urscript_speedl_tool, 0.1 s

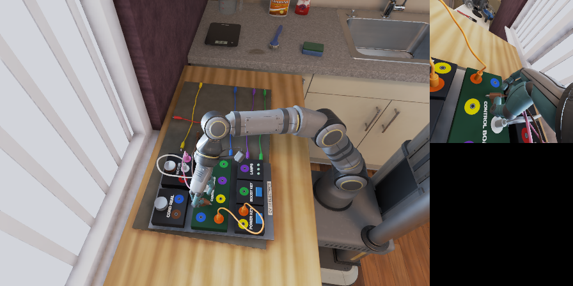R -30 653 308, 13 99 -10, -60 0 -80, 10, tips 15 23 90, 15 56 91, 6 36 63. Base. Camera 1623, 0 79 61, 100 1 0

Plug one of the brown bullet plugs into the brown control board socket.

speedl(in_tool([-0.003, 0.002, -0.002, 0.00, 0.03, 0.02]), a=5)
rq_move(224)
set_thumb([0.000, 0.000, 0.000])
set_index([0.000, 0.000, 0.000])
set_middle([0.000, 0.000, 0.000])
set_base([0.000, 0.000, 0.00])
